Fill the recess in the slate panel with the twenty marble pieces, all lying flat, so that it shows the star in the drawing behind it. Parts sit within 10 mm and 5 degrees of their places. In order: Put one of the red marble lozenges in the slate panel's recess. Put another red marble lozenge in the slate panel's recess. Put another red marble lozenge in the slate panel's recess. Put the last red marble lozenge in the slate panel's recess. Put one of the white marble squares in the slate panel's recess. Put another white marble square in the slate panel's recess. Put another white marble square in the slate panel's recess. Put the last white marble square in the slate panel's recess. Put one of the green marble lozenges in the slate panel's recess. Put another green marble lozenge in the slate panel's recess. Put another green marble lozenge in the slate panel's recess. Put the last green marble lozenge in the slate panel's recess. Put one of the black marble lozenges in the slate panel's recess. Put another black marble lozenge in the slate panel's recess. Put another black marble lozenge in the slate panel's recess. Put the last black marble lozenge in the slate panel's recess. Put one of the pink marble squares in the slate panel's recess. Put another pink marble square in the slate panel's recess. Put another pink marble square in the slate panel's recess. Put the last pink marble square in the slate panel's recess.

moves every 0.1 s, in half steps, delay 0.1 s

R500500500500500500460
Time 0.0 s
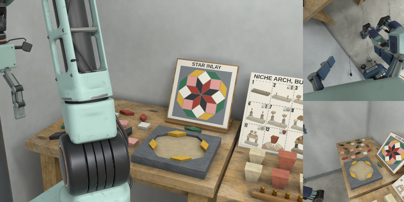C522 R406593460505599491578491439138e463494409

R503502508500500500460
R507508521501500501460
R516516544501500501460
R523524568501502501460
R529530585503502500460
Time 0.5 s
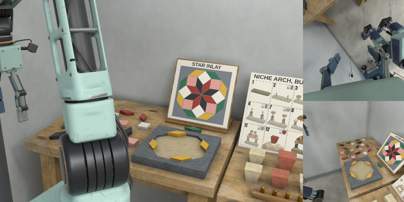C522 R409596469504600492578492438089e463496414

R534536594503500500460
R535538599504500501468
R536540600
R535540599503502503500
R534540597504502501500
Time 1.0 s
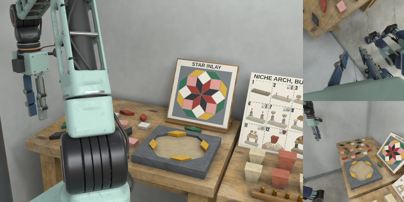C522 R419607496503600493578494437043e462505432

R534542597
R532546596504500501500
R534548594
R534548594504502501500
R531552592506502503500
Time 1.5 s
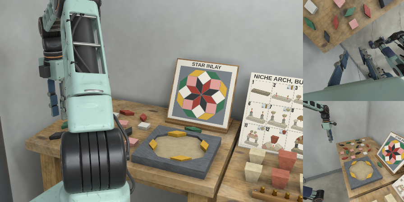C522 R428619523502600495577495437043e462521450

R532556590
R529562587504500501500
R526568582504502501500
R521568568506502503500
R516564552
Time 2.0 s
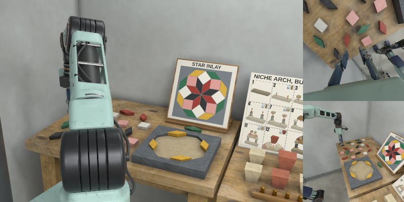C522 R437637545501600498576498435043e462546465

R507548532504500501500
R502534516
R500518506
R499506501503500500500
hold
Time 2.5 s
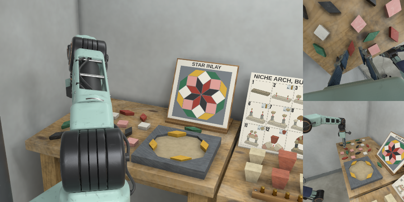C522 R438645550500600500576499435043e462554468

hold
R499500501
R497504509501498501500
R494508511501496501500
R494516509
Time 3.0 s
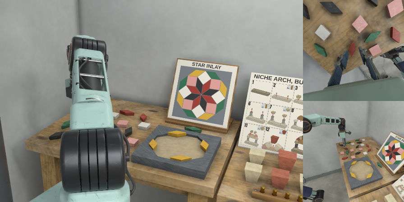C522 R437646551500600500577500437043e462556468

R497520503
R500524500
R501524501
R501518501
R500510500500500500483
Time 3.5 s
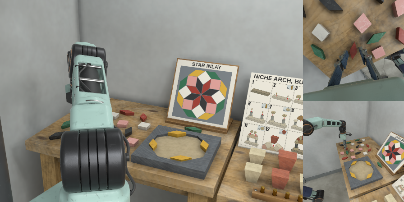C522 R437652551500600500577500437043e461560469

hold
R499504501
hold
R500502500
hold
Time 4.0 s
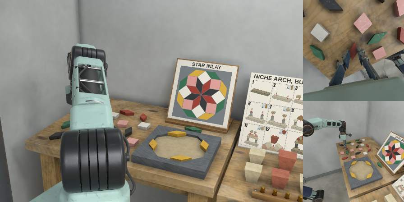C522 R437652551500600500577500437028e461561469

R500502500500500500496
R500500500
R500492500
R501480499
R513458496500498500500
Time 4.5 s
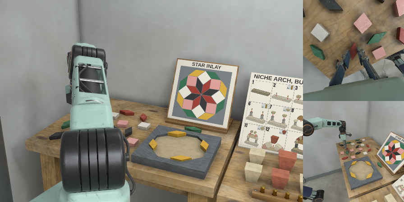C522 R437651551500600500577500437028e461559469

R528444491500496500500
R552444481499494501500
R575454472499492501500
R592472466500492500500
R596488465500492500500
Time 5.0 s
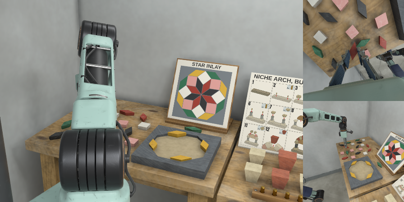C522 R453638546499600501581501442028e472540463

R597498466497492500500
R597498466497492500500e562466479
R599498465499490499500
R597500466499490499500
R599500465499492499500
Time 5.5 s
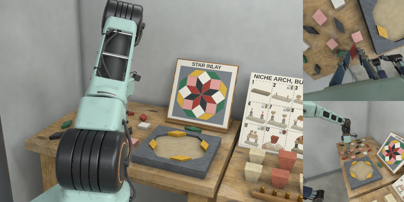C522 R480638536499600500586501449028e488529457

R599500465500492500500
R597500466500490500500
R594504466499490499500
R594506466499492499500
R592508466499492499500
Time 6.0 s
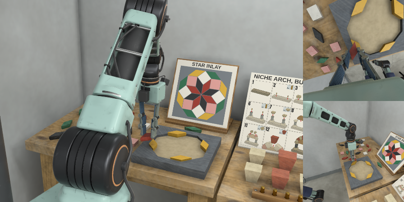C522 R507639527499600500590501456028e502524450

R582510471500492500500
R563510478500492500500
R546508484499494499500
R527506490499496499500
R513504496
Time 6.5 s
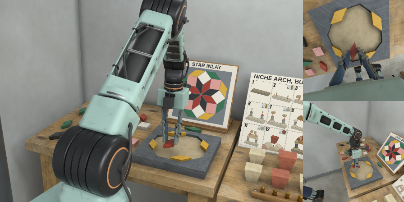C522 R523641521499600500593500462028e510524447

hold
hold
hold
R497500503
R499502507
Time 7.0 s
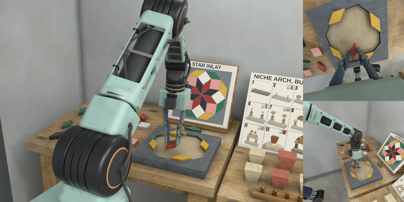C522 R523641521500600500593500462028e510525447

R499504507
R499506504
R499506501
R500508500
R500512500
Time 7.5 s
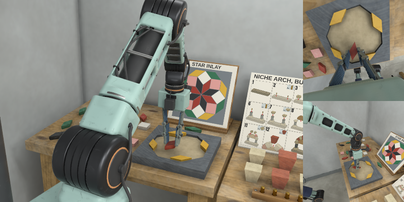C522 R523643522500600500593500462028e510526449

R500512500
R500512500
R500510500
R500510500
R500510500
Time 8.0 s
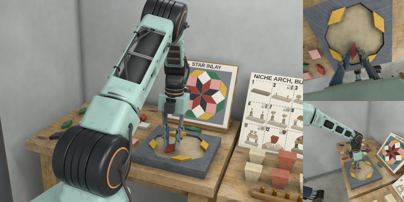C522 R523646522500600500593500462028e510528450

R500508500
hold
hold
R500500500501500501510
R500500500501500501506
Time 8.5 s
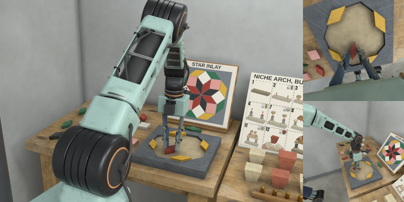C522 R523647522499600500593501462031e510528450

hold
hold
hold
hold
R500488500
R494474500500498500500
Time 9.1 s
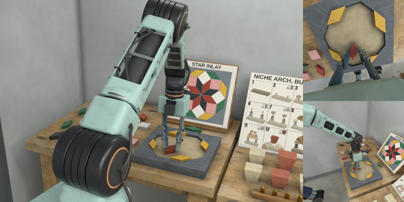C522 R523646522499600500593501462034e511527449

R469460500500494500500
R439456502499488499508
R414466505499482499500
R401484504500478500500
R398498504500476500500e468492505
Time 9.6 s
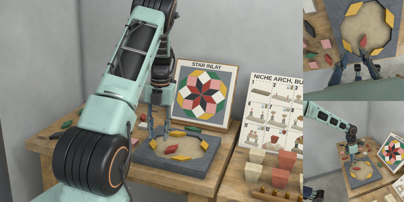C522 R505638523500600500597500475042e502521448

R397504505500476500500
R402516505500478500500
R402524505500476500500
R419530505500478500500
R438530504499480501500
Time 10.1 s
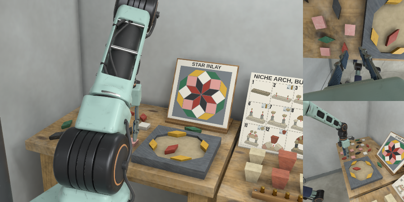C522 R479642524500600500600500497042e492523452

R458524503499482501500
R476516502501488501500
R492508500
R497502500
hold
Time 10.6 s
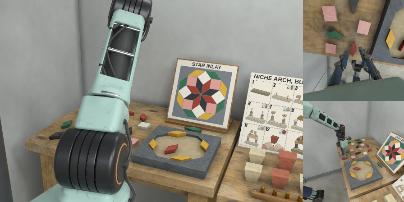C522 R472646525499600500600500506042e490525454

hold
R500512500
R500522500
R500526500
R500522500
R500516500
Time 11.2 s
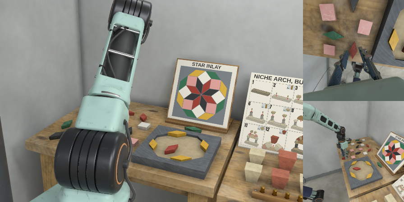C522 R472651525499600500600501506042e490528456

R500510500500500500483
hold
R500502500
hold
hold
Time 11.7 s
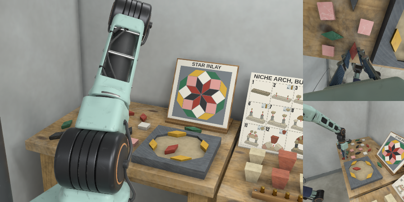C522 R472652525500600500600500506028e490529456

hold
R500502500500500500496
hold
hold
R500492500
R501480501
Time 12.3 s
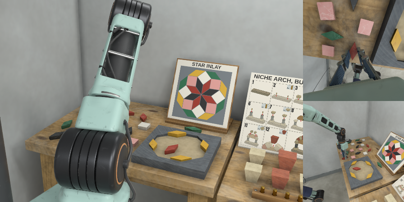C522 R472652525500600500600500506028e490528456

R511460503500502500500
R527446504500506500500
R551444508499510501500
R574454513499514501500
R588474516500518500500
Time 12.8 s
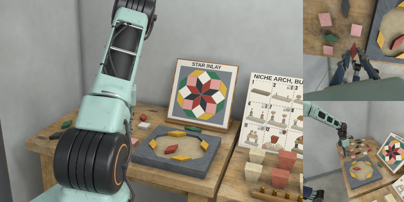C522 R483639527499600500600501499028e495524452

R596488516499518499500
R598496517500518500500
R599500519500518500500
R598502517501516499500
R595504517501516499500
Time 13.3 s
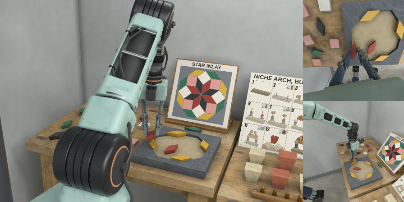C522 R510638532499600500598501482028e505529453

R596506519500518500500
R594510516500518500500
R581512515501516499500
R564510512501516499500
R544508507501512499500
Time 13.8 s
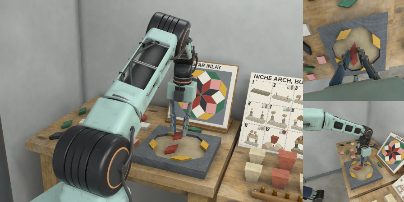C522 R533641536499600500594501466028e514539455

R527506504500508497500
R511502503
R503500503500500500500
R500500500
hold
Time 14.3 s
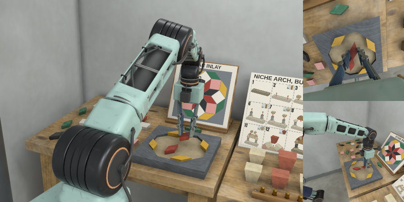C522 R537641536499600500593501463028e515541456

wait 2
R500502500
R499506499
R500510497
R501512499
R500512500
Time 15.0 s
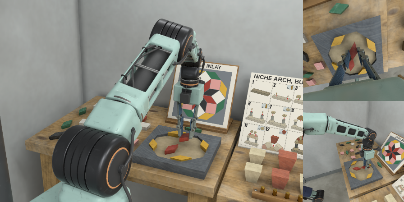C522 R536643536499600500593501463028e515542456

R500510500
R500510500
R500510500
R500510500
R500510500
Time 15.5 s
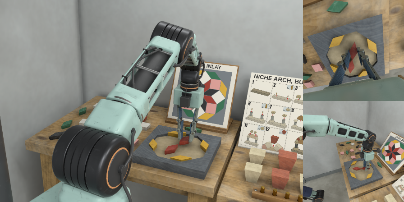C522 R536646536499600500593501463028e515543457

R500508500
hold
hold
R500500500500500500510
R500500500500500500507
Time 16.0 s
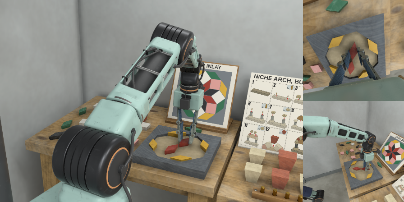C522 R536647536499600500593501463028e515544457

hold
hold
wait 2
R500478500
R499456496
R496438479500498500500
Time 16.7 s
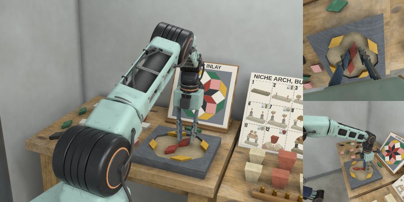C522 R536644536499600500593501463035e515541456

R492434462500494500508e502434460
R494456458500494500500
R494488463500496500500
R494504480
hold
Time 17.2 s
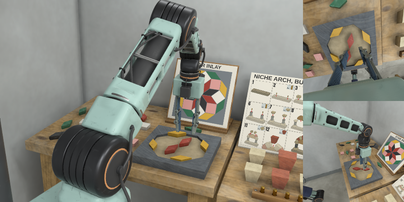C522 R535634527500600501594501467043e515528448

R500500500497500500500
hold
R500500500
hold
B501502500
